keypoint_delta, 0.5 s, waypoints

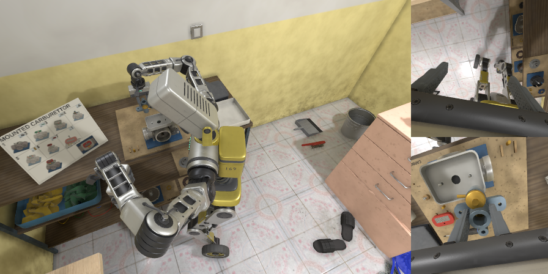R -354 803 927, -1 100 0, -94 -1 -34, 35. L -314 780 379, 0 100 0, 5 0 100, 110. Base. Camera 1057, -1 76 65, 100 1 0

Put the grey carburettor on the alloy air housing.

R567544468469499487535500508 L500500500 B500500500
